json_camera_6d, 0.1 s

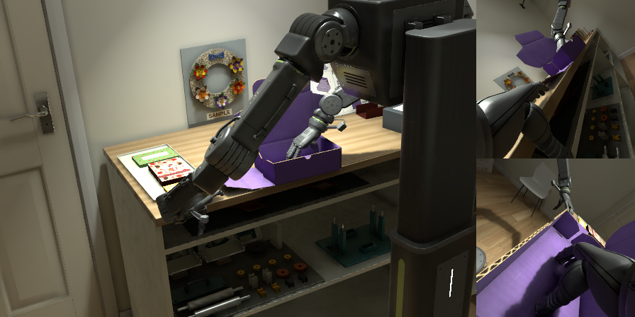R 214 17 1796, 5 92 40, -91 20 -35, 75, tips 12 -5 104, 18 83 105, 4 83 105, -10 83 102, -23 83 89. L -75 163 1615, 27 64 72, -37 76 -53, 81, tips 13 31 89, 18 -110 89, 3 -111 91, -10 -111 87, -25 -103 72. Base. Camera 1597, -7 -92 -40
{"right": {"position": [0.214, 0.017, 1.796], "rotation": [0.403, 0.347, -0.847, -0.914, 0.198, -0.354], "gripper": 0.075, "thumb": [0.012, -0.005, 0.104], "index": [0.018, 0.083, 0.105], "middle": [0.004, 0.083, 0.105], "ring": [-0.010, 0.083, 0.102], "little": [-0.023, 0.083, 0.089]}, "left": {"position": [-0.075, 0.163, 1.615], "rotation": [0.889, 0.127, -0.440, -0.373, 0.759, -0.534], "gripper": 0.081, "thumb": [0.013, 0.031, 0.089], "index": [0.018, -0.110, 0.089], "middle": [0.003, -0.111, 0.091], "ring": [-0.010, -0.111, 0.087], "little": [-0.025, -0.103, 0.072]}, "base": [0.000, 0.000, 0.000]}

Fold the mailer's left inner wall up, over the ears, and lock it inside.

{"right": {"position": [0.217, 0.023, 1.798], "rotation": [0.405, 0.339, -0.849, -0.912, 0.220, -0.347], "gripper": 0.072, "thumb": [0.012, -0.005, 0.104], "index": [0.017, 0.084, 0.105], "middle": [0.004, 0.076, 0.107], "ring": [-0.010, 0.083, 0.102], "little": [-0.023, 0.084, 0.088]}, "left": {"position": [-0.063, 0.156, 1.636], "rotation": [0.889, 0.126, -0.440, -0.373, 0.757, -0.537], "gripper": 0.081, "thumb": [0.013, 0.031, 0.089], "index": [0.017, -0.109, 0.090], "middle": [0.003, -0.110, 0.091], "ring": [-0.010, -0.111, 0.087], "little": [-0.026, -0.105, 0.069]}, "base": [0.000, 0.000, 0.000]}
